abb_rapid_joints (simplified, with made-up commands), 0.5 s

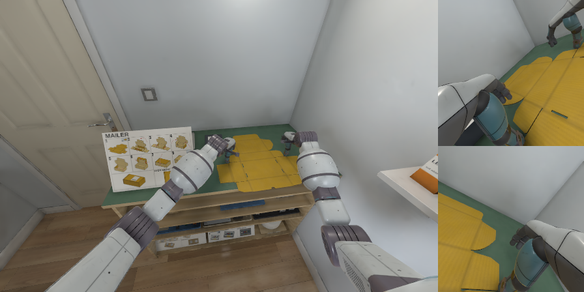R joints 39 29 7 78 16 -58 9, 823 -585 913, 23 -8 -97, 91 -33 24, 88, tips 21 4 153, 30 113 155, 6 114 154. L joints 59 4 -52 75 19 -54 24, 822 -207 914, 21 -13 -97, -84 48 -25, 87, tips 22 -6 153, 30 -113 155, 6 -113 155. Torso joints 539. Base. Camera 151 -15 1529, 77 -14 -62, -18 -98 0
T_ROB_R: MoveAbsJ [39.5,28.6,6.9,78.4,16.3,-58.2,8.7], v10, fine, tool0;
T_ROB_R: g_MoveTo 88.3;
T_ROB_R: Set_thumb [20.9,4.4,153.5];
T_ROB_R: Set_index [29.8,112.7,154.8];
T_ROB_R: Set_middle [5.9,113.6,154.5];
T_ROB_L: MoveAbsJ [59.4,3.6,-52.0,75.0,18.6,-54.2,23.9], v10, fine, tool0;
T_ROB_L: g_MoveTo 86.6;
T_ROB_L: Set_thumb [22.0,-5.9,153.5];
T_ROB_L: Set_index [29.8,-112.9,155.0];
T_ROB_L: Set_middle [5.9,-113.0,154.5];
Set_torso [538.9];
Set_base [0.0,0.0,0.0];

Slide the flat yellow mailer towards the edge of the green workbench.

T_ROB_R: MoveAbsJ [31.8,27.5,9.1,89.9,13.9,-62.3,12.9], v150, fine, tool0;
T_ROB_R: g_MoveTo 94.1;
T_ROB_R: Set_thumb [21.8,-0.4,152.6];
T_ROB_R: Set_index [29.7,112.9,154.8];
T_ROB_R: Set_middle [5.9,114.0,154.5];
T_ROB_L: MoveAbsJ [54.9,8.6,-51.8,85.6,17.7,-57.2,24.7], v150, fine, tool0;
T_ROB_L: g_MoveTo 94.9;
T_ROB_L: Set_thumb [21.0,2.2,153.0];
T_ROB_L: Set_index [29.7,-113.1,155.0];
T_ROB_L: Set_middle [6.0,-113.0,154.5];
Set_base [0.0,0.1,0.0];
